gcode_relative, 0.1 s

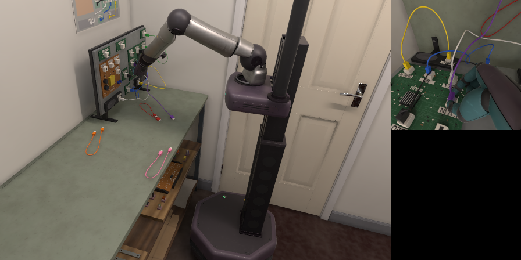R 690 -261 1078, 71 -70 -4, -6 0 -100, 4, tips 16 33 124, 16 60 126, 7 45 62, -10 44 55, -22 42 50. Base. Camera 120 1258 1667, 11 -84 -53, -98 -17 7

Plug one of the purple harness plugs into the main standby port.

G91 G1 X1.2 Y-0.6 Z0.1 A0.0 B0.0 C0.0 S0.0
M100 (thumb) 0.7 -8.1 2.0
M100 (index) -1.0 8.1 2.0
